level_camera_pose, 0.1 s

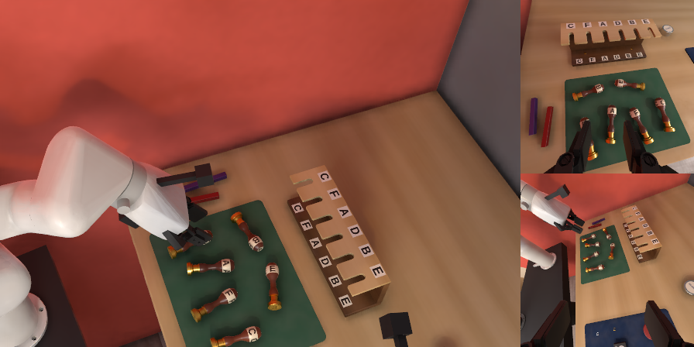R 142 781 264, -32 70 64, 95 26 19, 89. L -83 895 552, 61 79 6, 19 -7 -98, 42. Camera 1032, 2 81 59, 100 -3 0
R535695316468570564595526519089 L479724388561579506519493402042

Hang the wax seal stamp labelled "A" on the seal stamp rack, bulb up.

L485735386562578507515498401042
